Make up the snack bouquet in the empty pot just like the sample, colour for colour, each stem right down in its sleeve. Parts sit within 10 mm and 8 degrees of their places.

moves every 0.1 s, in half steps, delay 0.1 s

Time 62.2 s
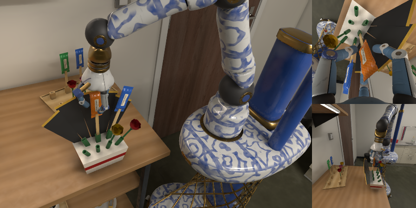C539 R470630407492599509444489582040t500474646i526515646m475514647e548534409

R497460505i499499501
R495444507t500499500i499499500
R494434509
R494428509500500502500
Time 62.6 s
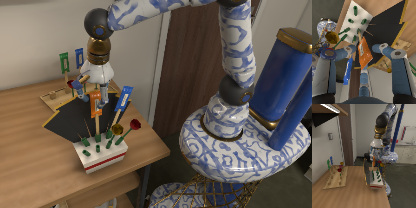C539 R469623408492599509445489582041t500472647i525515647m475514647e550533410

R491426514498498502500
R479444537498496502500
R467466564501496504500
R457490585501496506500
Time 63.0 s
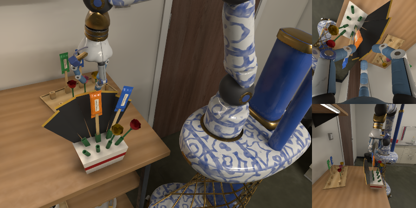C539 R467608412490599508444488582041t500471647i525514647m475514647e552532412

R455508594501496506500
R456520599501494506500
R456528601501494506500
R460530601501494506500
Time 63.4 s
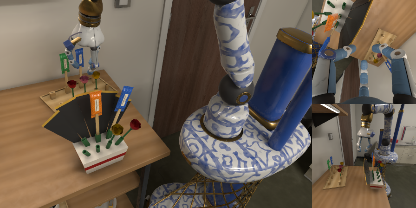C539 R457609432487599508441486580041t500471647i525514647m475515647e545535416

R462534600501494506500
R472536600502494508500
R479538603502494508500
R483536604501494506500
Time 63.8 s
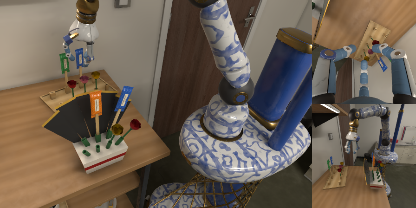C539 R449616453483598507438483577041t500471647i525514647m475515647e536540422

R483534604501494506500
R481526604503494505500
R478518607503494503500
R471506604503494503500
